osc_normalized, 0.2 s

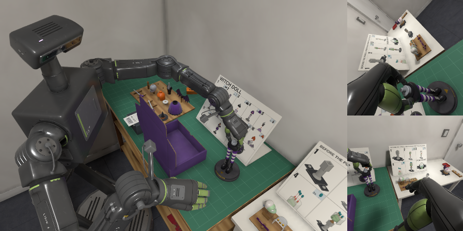R 473 -236 348, 1 51 -86, 100 0 1, 96, tips 15 -12 123, 21 106 124, 4 106 125, -13 107 122, -28 104 102. L 666 74 213, 12 14 -98, -72 69 1, 18, tips 15 -24 124, 15 -70 125, 6 -45 63, -10 -43 56, -22 -42 51. Base. Camera 485 -584 954, -9 73 -68, 99 11 -1

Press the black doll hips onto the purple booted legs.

[0.000, 0.000, 0.000, 0.000, 0.000, 0.000, -1.00, 0.000, 0.000, 0.000, 0.000, 0.000, 0.000, 0.000, 0.000, 0.000, 0.000, 0.000, 0.000, 0.000, 0.000, 0.000, 0.000, 0.003, -0.014, 0.000, 0.000, 0.000, 0.93, 0.000, 0.000, 0.000, 0.000, 0.000, 0.000, 0.000, 0.000, 0.000, 0.000, 0.000, 0.000, 0.000, 0.000, 0.000, 0.000, 0.000, 0.000]
